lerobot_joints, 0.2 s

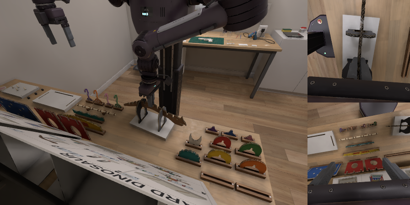R joints -18 133 24 119 -68 35 142, 412 -304 425, 0 0 -100, 0 100 0, 110. L joints 86 25 -114 113 -67 -14 82, 347 69 154, 0 -1 -100, 100 -7 0, 6. Torso joints 856. Base. Camera 798 323 586, -68 -36 -64, -43 90 -5
{"right_j1.pos": -17.5, "right_j2.pos": 133.1, "right_j3.pos": 24.4, "right_j4.pos": 119.3, "right_j5.pos": -67.9, "right_j6.pos": 35.0, "right_j7.pos": 142.5, "right_grip.pos": 100, "left_j1.pos": 85.6, "left_j2.pos": 25.2, "left_j3.pos": -113.8, "left_j4.pos": 113.1, "left_j5.pos": -67.2, "left_j6.pos": -13.8, "left_j7.pos": 81.8, "left_grip.pos": 5, "t1.pos": 855.9, "forward.pos": 0.0, "left.pos": 0.0, "turn_left.pos": 0.0}

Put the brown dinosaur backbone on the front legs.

{"right_j1.pos": -17.6, "right_j2.pos": 133.1, "right_j3.pos": 24.4, "right_j4.pos": 119.2, "right_j5.pos": -67.9, "right_j6.pos": 35.1, "right_j7.pos": 142.5, "right_grip.pos": 100, "left_j1.pos": 85.7, "left_j2.pos": 24.9, "left_j3.pos": -113.7, "left_j4.pos": 113.0, "left_j5.pos": -67.8, "left_j6.pos": -13.6, "left_j7.pos": 82.2, "left_grip.pos": 0, "t1.pos": 855.7, "forward.pos": 0.1, "left.pos": 0.0, "turn_left.pos": 0.0}
